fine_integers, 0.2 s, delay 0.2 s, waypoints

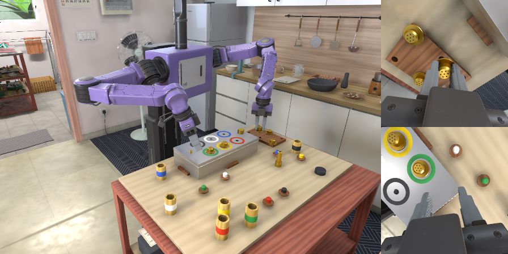R 429 -309 157, 24 29 -93, 77 -64 0, 47. L 464 128 89, 0 0 -100, -91 -41 0, 23. Base. Camera 1010 -970 634, -62 67 -42, 74 68 -1
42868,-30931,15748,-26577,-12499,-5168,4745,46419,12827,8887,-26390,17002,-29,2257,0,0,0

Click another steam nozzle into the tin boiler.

42882,-30945,15824,-26658,-12402,-5179,4745,42881,3695,15145,-26365,17089,17,11,1,0,5
